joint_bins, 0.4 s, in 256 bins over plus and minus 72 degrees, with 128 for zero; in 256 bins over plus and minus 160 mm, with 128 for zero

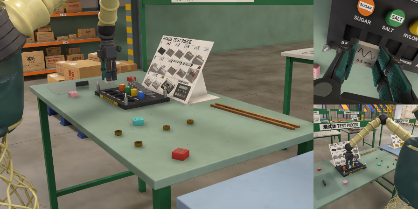R joints 122 -6 45 91 -46 -50 73, 691 197 105, -1 0 -100, -12 -99 0, 37. Torso joints 679. Base. Camera -268 -1333 466, 61 75 -27, 77 -64 -3

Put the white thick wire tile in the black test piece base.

120 121 126 117 128 128 129 0 128 128 128 128
